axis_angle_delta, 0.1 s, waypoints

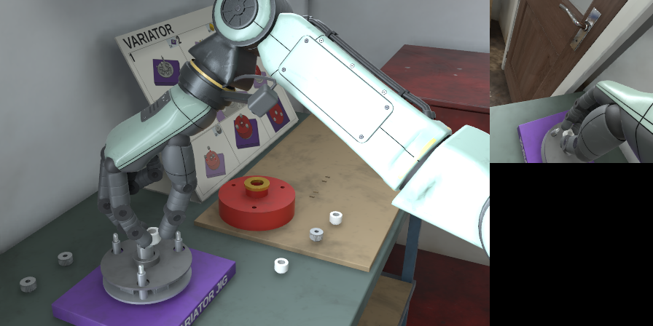R 603 6 925, -1 0 -100, 77 64 -1, 9, tips 20 42 148, 31 68 149, 8 72 150, -13 52 67. Camera 238 451 1278, 44 -79 -43, -88 -48 0

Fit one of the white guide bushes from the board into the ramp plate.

position: 0.6 1.6 -1.2; rotation: 0.10 -0.18 0.98 2.5; gripper: 0.0; thumb: 0.1 1.1 -0.3; index: -0.1 -0.4 -0.1; middle: 0.0 -0.7 -0.3; ring: 0.0 -0.1 0.0
